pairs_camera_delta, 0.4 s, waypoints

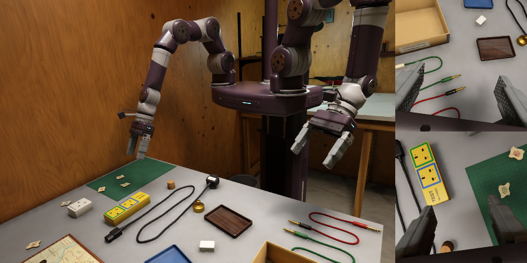R -235 85 910, -24 97 -3, -66 -14 74, 69. L 296 62 626, -56 83 -1, -41 -26 88, 94. Base. Camera 504, -9 -95 -31

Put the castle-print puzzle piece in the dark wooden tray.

R: position x=-96 y=+39 z=+40 rotation rx=-3.2 ry=+13.2 rz=+20.7 grip=-3 | L: position x=+0 y=+0 z=+0 | base forward=+0 left=+0 turn_left=+0.0
